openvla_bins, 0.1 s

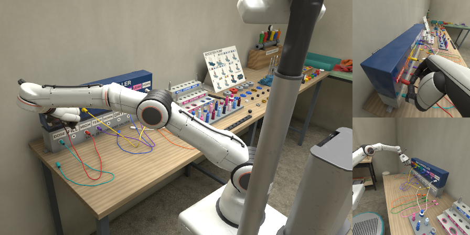R -495 28 1160, -41 58 70, 69 -30 66, 0, tips 24 56 155, 26 78 157, 9 63 90, -14 59 81, -31 59 73. Base. Camera 746, 6 -88 -46

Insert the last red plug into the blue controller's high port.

128 128 129 128 128 128 0 128 128 128 128 128 128 128 128 128 128 128 128 128 128 128 128 128 128
